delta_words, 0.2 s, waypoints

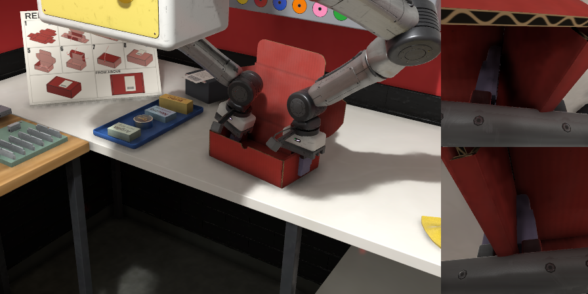R 218 675 1242, 0 100 0, -74 0 68, 9. L 38 677 1399, -23 95 21, -70 -31 64, 28. Camera 701, 1 45 89, 100 -3 0

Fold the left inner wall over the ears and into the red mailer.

R left 4 down 11 near 1 tipaway 0 close 9 L left 2 down 8 tipaway 0 close 1
